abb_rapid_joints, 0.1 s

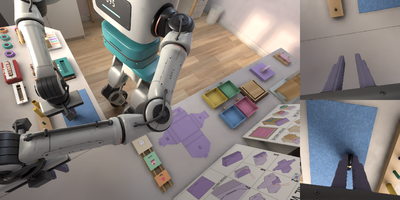R joints 91 -14 -117 60 -75 75 -6, 453 73 16, -3 -12 -99, 97 -24 0, 11. L joints 74 31 -59 63 66 -103 102, 590 275 118, 0 1 -100, -97 24 0, 26. Torso joints 340. Base. Camera 482 453 661, -47 -26 -84, -68 71 16
T_ROB_R: MoveAbsJ [91.4,-13.6,-116.8,59.7,-75.0,74.8,-5.8], vmax, fine, tool0;
T_ROB_R: g_MoveTo 11.0;
T_ROB_L: MoveAbsJ [73.7,30.7,-58.7,63.1,66.1,-103.2,102.0], vmax, fine, tool0;
T_ROB_L: g_MoveTo 26.2;
Set_torso [339.6];
Set_base [0.0,0.0,0.0];

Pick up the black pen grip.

T_ROB_R: MoveAbsJ [95.0,-15.0,-121.1,60.2,-69.0,72.3,-6.7], vmax, fine, tool0;
T_ROB_R: g_MoveTo 8.0;
T_ROB_L: MoveAbsJ [73.9,30.6,-58.5,63.2,66.1,-103.6,102.0], vmax, fine, tool0;
Set_torso [336.4];
Set_base [0.1,0.0,0.0];
